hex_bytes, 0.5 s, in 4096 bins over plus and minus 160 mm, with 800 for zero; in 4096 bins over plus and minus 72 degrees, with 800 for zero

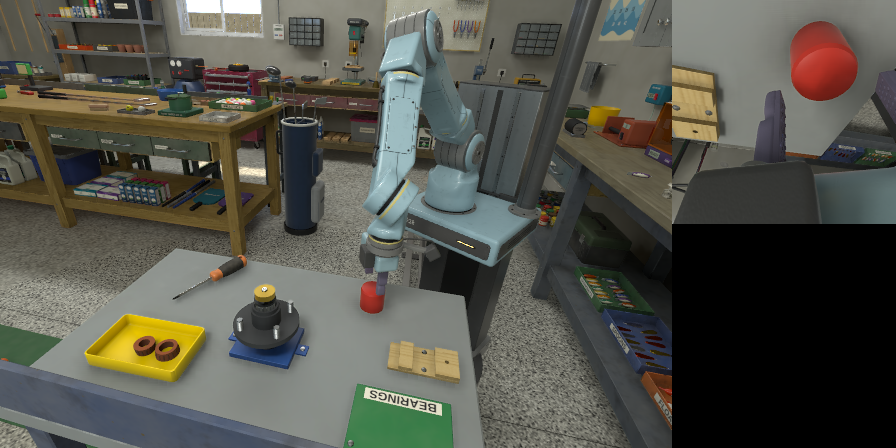R 101 432 566, -1 100 -1, -22 0 98, 64. Camera 505, 1 46 89, 100 -3 0

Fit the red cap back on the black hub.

805813A1B8008008001C5
